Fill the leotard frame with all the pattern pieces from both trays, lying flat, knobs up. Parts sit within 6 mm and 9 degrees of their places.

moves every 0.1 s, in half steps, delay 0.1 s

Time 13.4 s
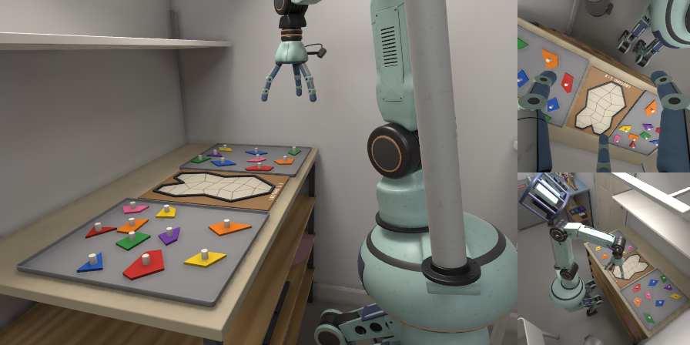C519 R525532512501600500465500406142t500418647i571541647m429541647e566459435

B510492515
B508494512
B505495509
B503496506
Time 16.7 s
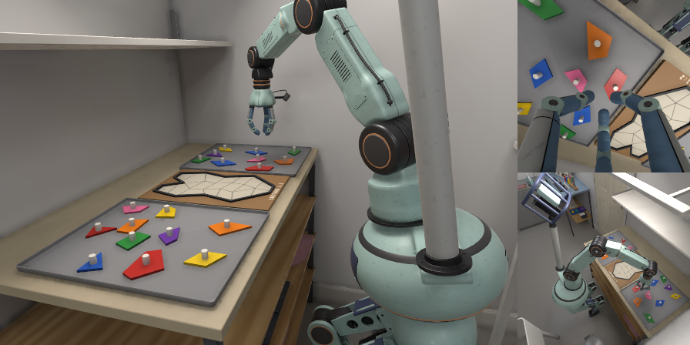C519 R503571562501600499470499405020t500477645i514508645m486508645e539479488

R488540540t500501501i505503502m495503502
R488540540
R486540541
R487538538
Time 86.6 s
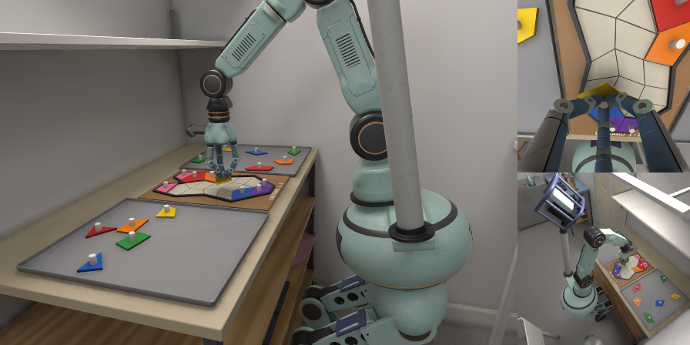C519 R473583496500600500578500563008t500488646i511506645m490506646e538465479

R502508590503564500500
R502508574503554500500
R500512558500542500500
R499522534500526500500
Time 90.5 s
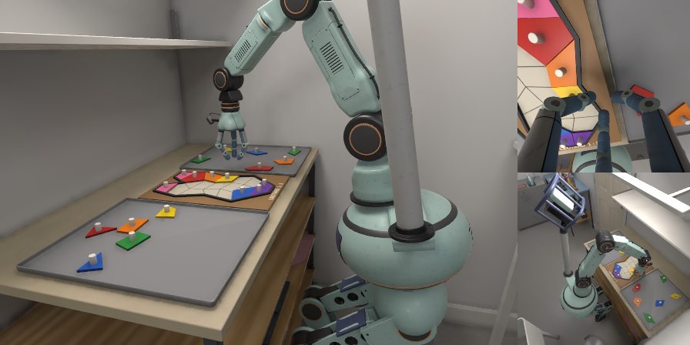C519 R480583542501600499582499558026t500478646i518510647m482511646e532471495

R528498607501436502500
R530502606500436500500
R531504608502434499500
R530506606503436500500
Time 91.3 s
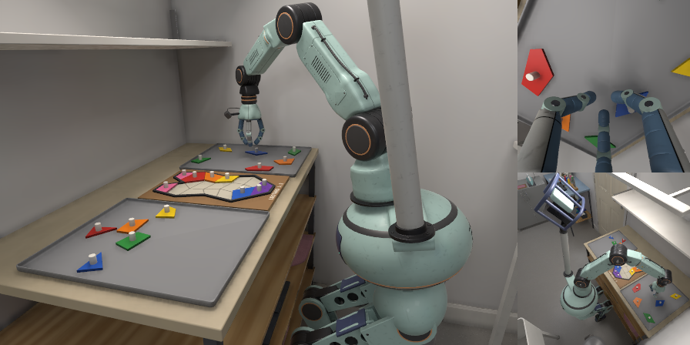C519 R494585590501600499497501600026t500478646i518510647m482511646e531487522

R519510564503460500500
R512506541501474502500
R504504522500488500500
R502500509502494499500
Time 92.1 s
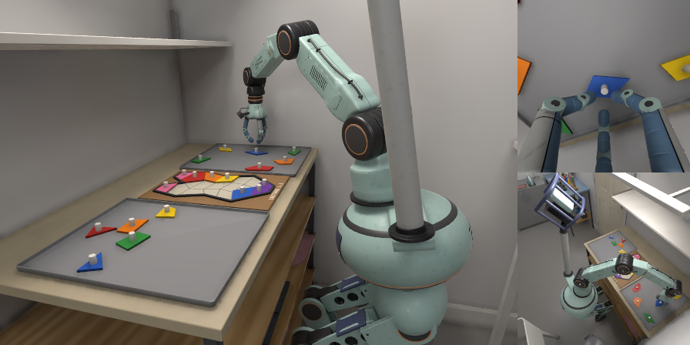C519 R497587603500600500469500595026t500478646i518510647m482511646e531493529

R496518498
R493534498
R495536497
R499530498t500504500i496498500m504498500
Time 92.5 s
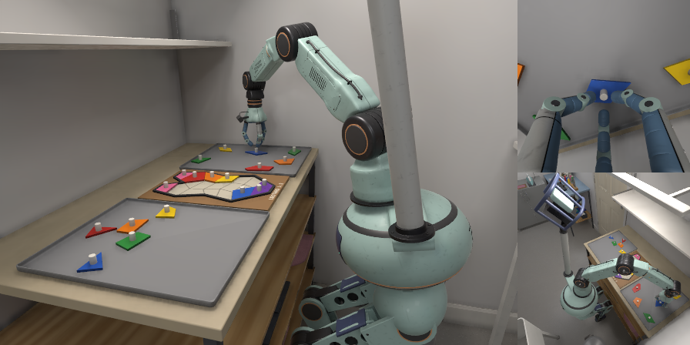C519 R496592603500600500469500595026t500478646i518510647m482511646e530495530

R500522500
R500514500t500504500i496498500m504497500
Rt500504500i495497500m504497500
Rt500504500m504497500
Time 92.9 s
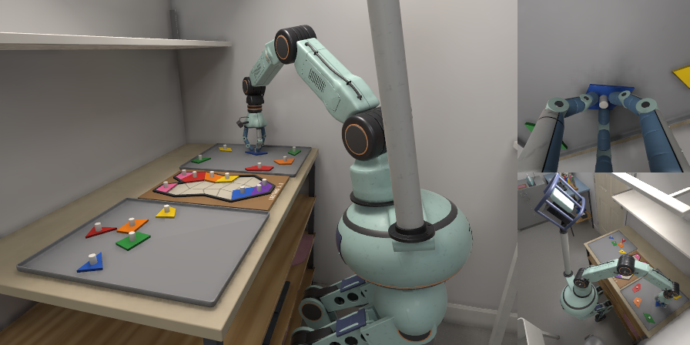C519 R497596603500600500469500595016t500483646i514508647m486508647e530496531

Rt500504501i495497500m504498500
Rt500504501i495497500m505498500
R500494500t500500499i498499499m502499499
R500488500t500506496i491495494m509495494
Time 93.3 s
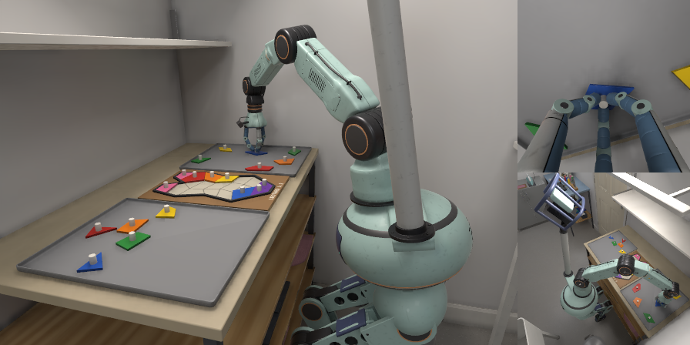C519 R497595603500600500469500595011t500486647i512506648m488507648e530496531

R500476500t500512493i484491489m516491489
R500464500t500516492i480489486m520489487
R500458500
R500460500t500514492
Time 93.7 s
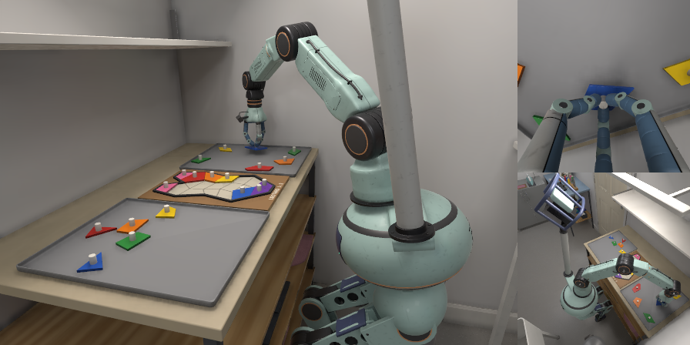C519 R496588603500600500469500595008t500488646i510506646m490506646e531493529

R500476500
hold
R500500500
hold
R500498497500502500500
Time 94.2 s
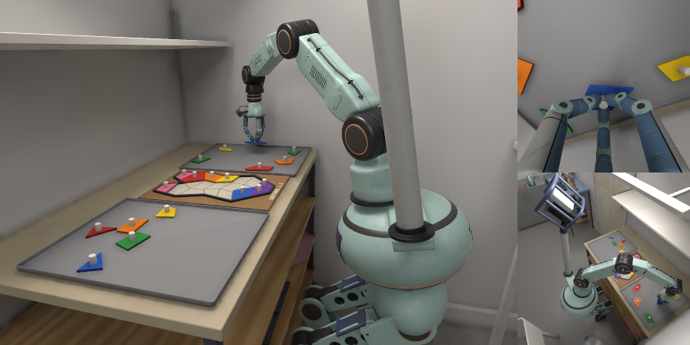C519 R496585603500600500469500595008t500488645i510506646m490506646e531492528

R500494477500508503500
R499490453500518503500
R500486426501528504500
R499488404499536506500
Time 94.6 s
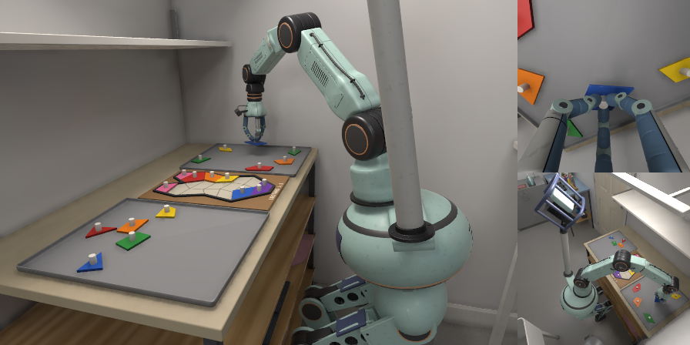C519 R496583593498600501482499598008t500488645i510506646m490506646e532485521

R499490392498540507500
R498492384496542508500
R500494386496544508500
R500496383495544507500
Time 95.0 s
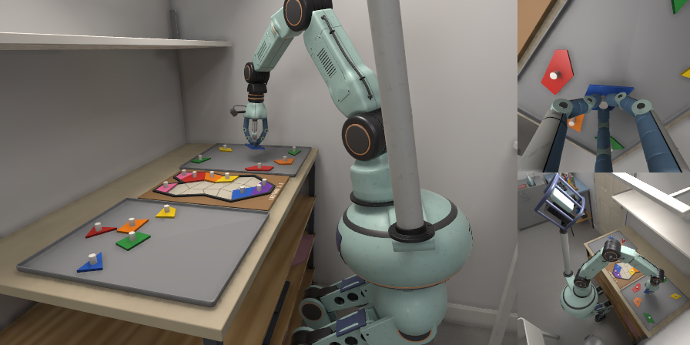C519 R496581571493600501510500600008t500488645i510506646m490506646e536475507

R500500383495542507500
R498502384495542507500
R500504386493542508500
R498506384492544509500
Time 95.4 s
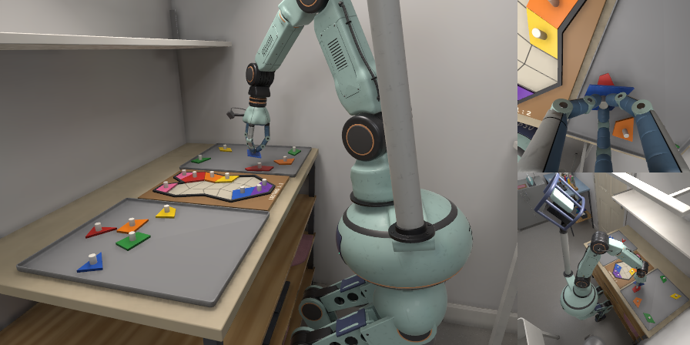C519 R495581543487599502545504589008t500488645i510506646m490506646e544464487

R500508383492544509500
R499508389492542506500
R500510406492536506500
R498514430494526505500
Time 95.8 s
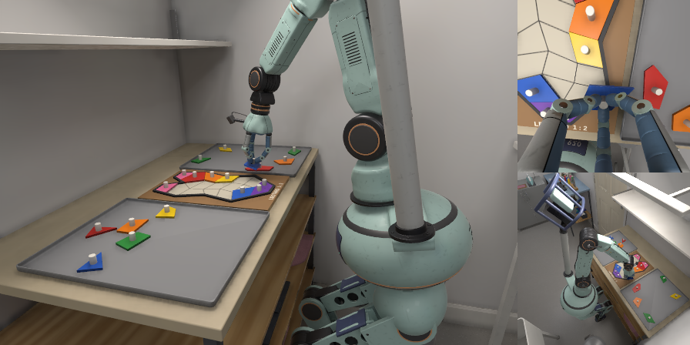C519 R495583519482598502570511571008t500488645i510506646m490506646e552460476

R498524456495516504500
R499532476497508502500
R500524490497504500500
R499512498
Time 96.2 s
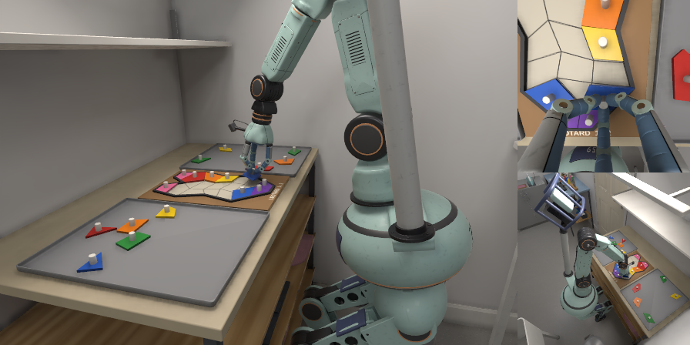C519 R495589512481598502576513564008t500488645i510506646m490506646e551460476

hold
hold
hold
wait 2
R502504499
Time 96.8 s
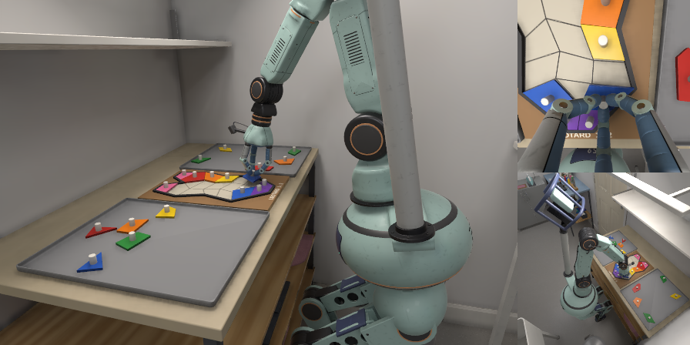C519 R495589512481598501576513564008t500488645i510506646m490506646e551461476

R500508497500502497500
R500510497
R502508499
R506506501
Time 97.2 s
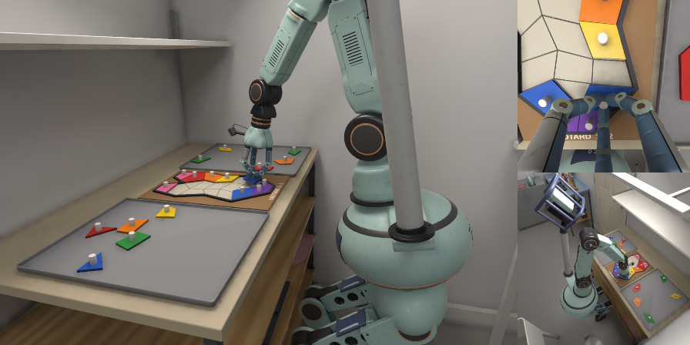C519 R495591511483598502576512563008t500488645i510506646m490506646e549461477

R510502503
R508500501500500497500
R506502501501500492500
R500506500500500484500
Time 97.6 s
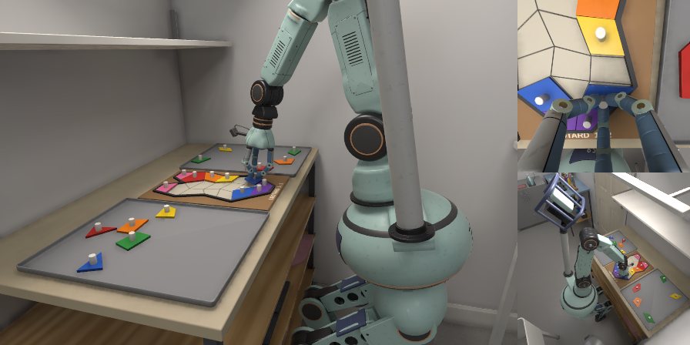C519 R496591512484599502577511563008t500487646i510505646m490505646e550461477

R496508501498500478500
R496508501497500477500t500515492m518491488
R497506500500500480500t500511494i485493491m513493492
R498504501t500504498i495497497m505497497
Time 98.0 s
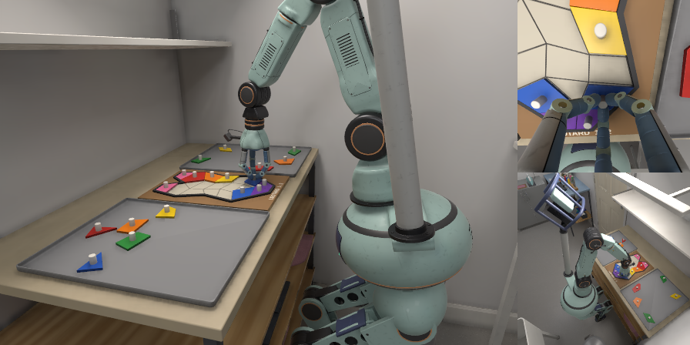C519 R495593512500600501577499563008t500487646i511505646m490505646e543463480

R500500500t500499500i501500500m499500500
R502496499t500497500i503502500m498502500
R500492500t500495500i504503500m496503500
R500478500t500493500i507505500m493505500
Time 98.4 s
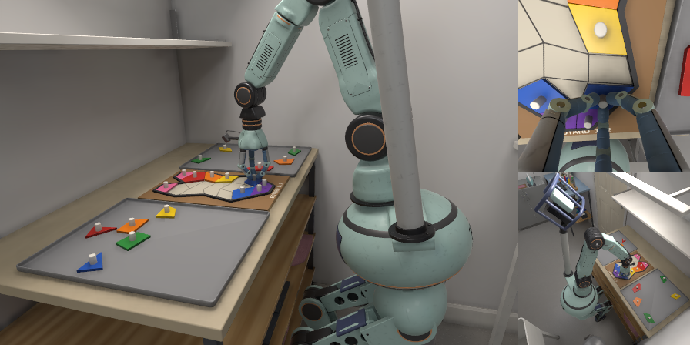C519 R496592512501600501577498563014t500483646i513506646m487507646e543463480

R500466500i505504500
R500466500t500498500
R500472500
R500486500
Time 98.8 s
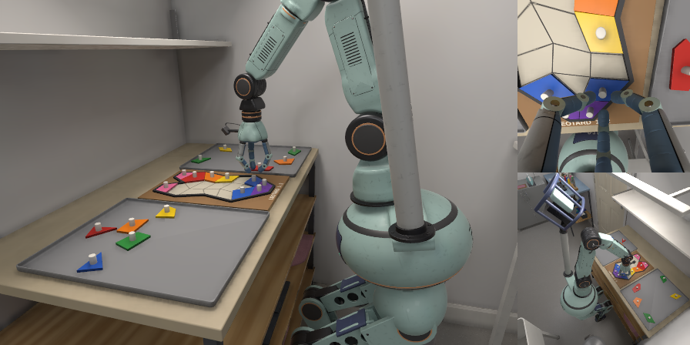C519 R495585512501600502577498563026t500478646i518510646m481510646e548461478

hold
R500500500
hold
R501500502
R508498519
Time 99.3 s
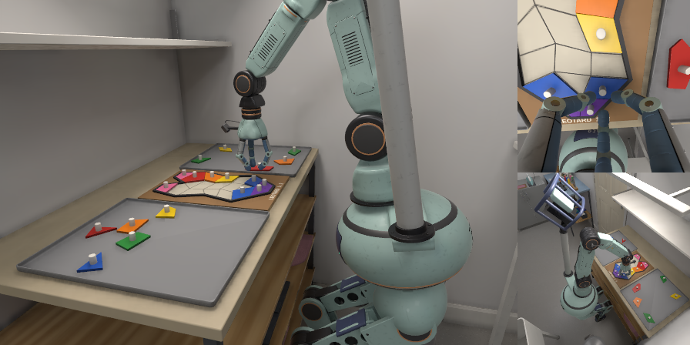C519 R496585512501600501577498563027t500478646i518510646m481511646e548461477

R516496540
R529494566
R538494584
R541494595
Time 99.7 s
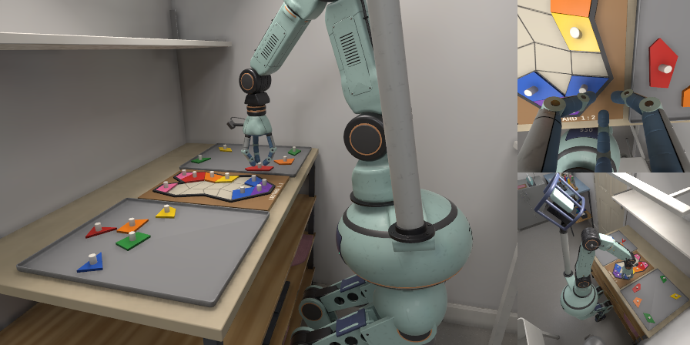C519 R500584523501600501577499563027t500478646i518510646m481511646e548461479

R544494598
R543496601
R546498604
R545500602
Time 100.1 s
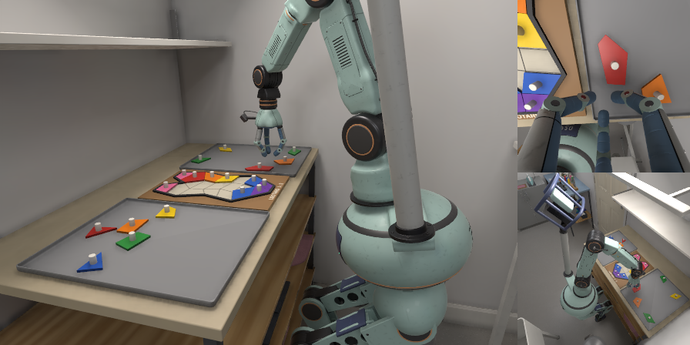C519 R511583547501600500577499563027t500478646i518510646m481511646e545464488

R545500602500500500500
R545502602
R545506602
R545506602
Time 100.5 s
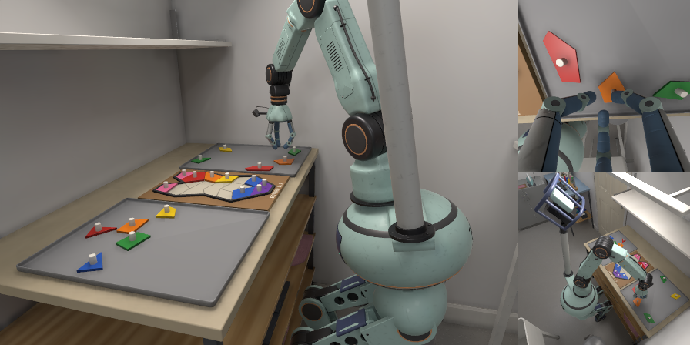C519 R521583569500600499577500563027t500478646i518510646m481511646e543469502

R545508599
R545510599
R544510598
R536510581
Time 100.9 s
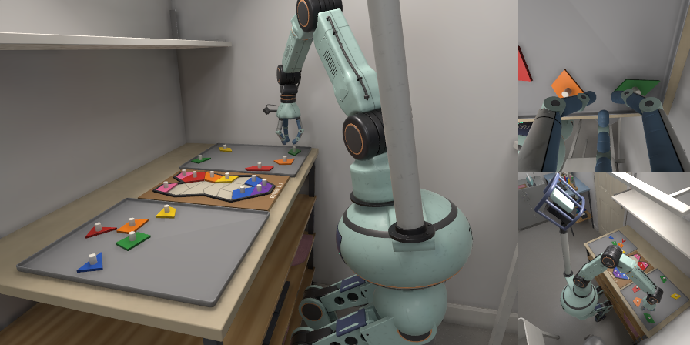C519 R531585591500600499578500563027t500478646i518510646m481511646e545477518

R527508563501500502500
R517506538
R508504519
R502500506
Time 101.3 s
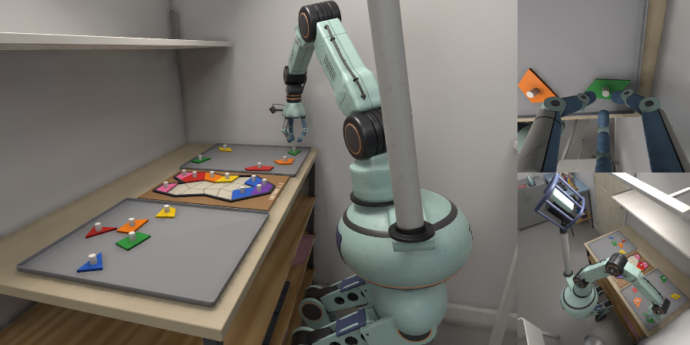C519 R536587601500600499577501563027t500478646i518510646m481511646e546482525

R501500502
R500500500
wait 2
R500518500
R502534499
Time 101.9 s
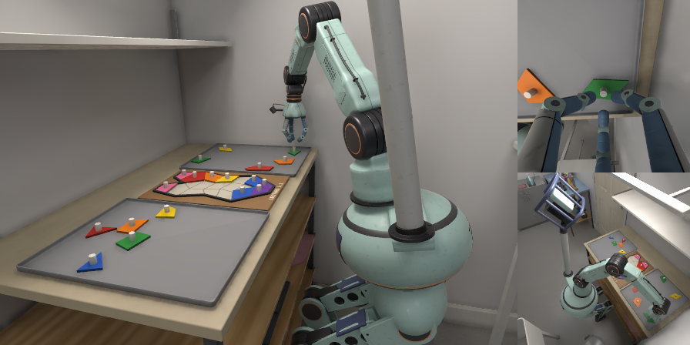C519 R536588601500600500578500563027t500478646i518510646m481511646e546482526

R500536500
R500528500t500504500i496498500m504498500
R500520500
R500512500
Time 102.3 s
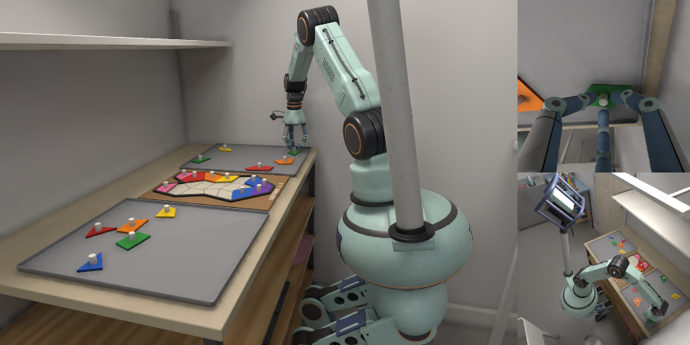C519 R536595601500600500578500563021t500481646i516509646m483509646e546484528

R500506500t500504500i496498500m504498500
Ri496498500m504498500
Rt500504500i496498500m504498500
R500498500t500504500i496498500m504498500
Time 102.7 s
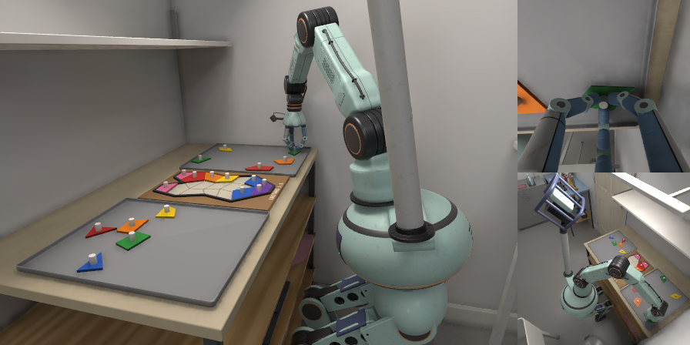C519 R536595601500600500578500563012t500485646i512507646m487507646e546485529

R500494500i496498500m504498500
R500488500t500502498i495497497m505497497
R500476500t500508495i488493492m512493492
R500464500t500514492i481489487m519489487
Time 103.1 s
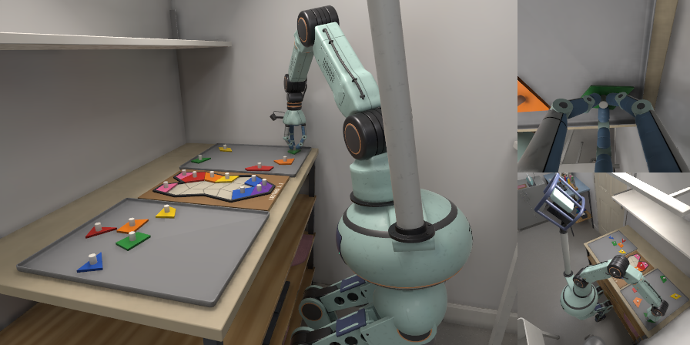C519 R536592601500600500577500563009t500486646i510506646m489506646e546484527

R500458500t500515492i481490487m519490487
R500460500i482490488m518490488
R500476500
hold
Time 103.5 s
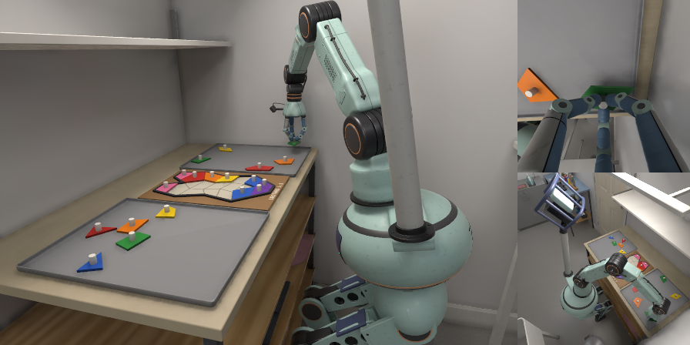C519 R536585601500600500577500563008t500487645i510506646m490506646e547481525

hold
hold
R493498485500486500500
R484496470500472500500
R473496453502458499500
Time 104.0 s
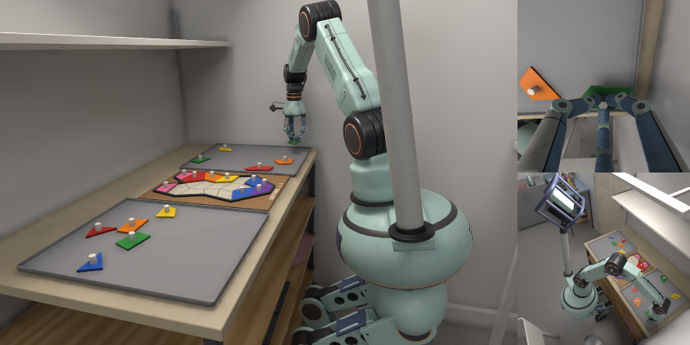C519 R535584599500600500573500569008t500487645i510506646m490506646e546479522

R466496440500446500500
R463494433500438500500
R462494428500436500500
R462494428500436500500
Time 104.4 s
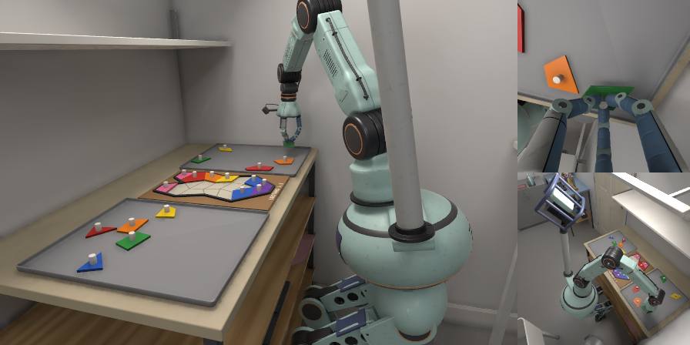C519 R527583586500600501538500592008t500487645i510506646m490506646e544473512

R462496428500434500500
R459496428499434498500
R459496428499434498500
R462498428498436501500
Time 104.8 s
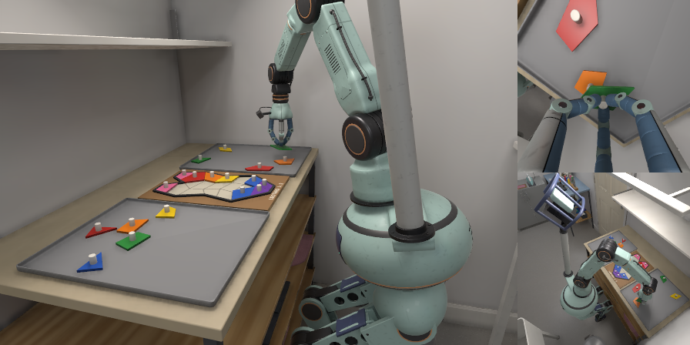C519 R518582570500600501489499599008t500487645i510506646m490506646e543469501

R460498427498436501500
R460498430500436500500
R459500428500434500500
R460500427500434500500
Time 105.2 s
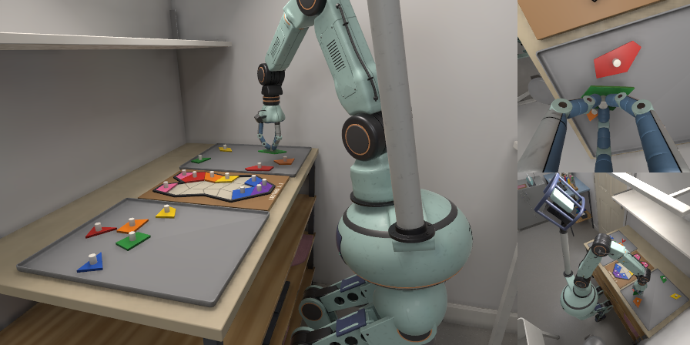C519 R509582554500600501442499581008t500487645i510506646m490506646e543465492

R462500428500436500500
R459500428498434501500
R460500430497436500500
R459500428500434500500
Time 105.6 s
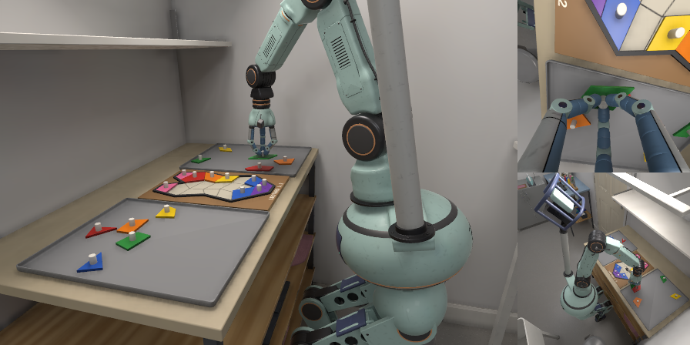C519 R500582538499600501410499543008t500487645i510506646m490506646e544464485

R462502428500436500500
R460502427498434501500
R460504430498436501500
R459504428500434500500
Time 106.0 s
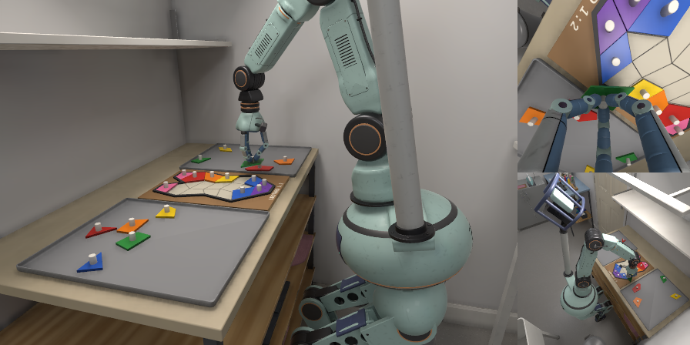C519 R491582522499600500400499494008t500487645i510506646m490506646e544463481

R460504430500434500500
R462504428500436500500i483489488m517489488
R462506428498436501500
R459506428498434501500
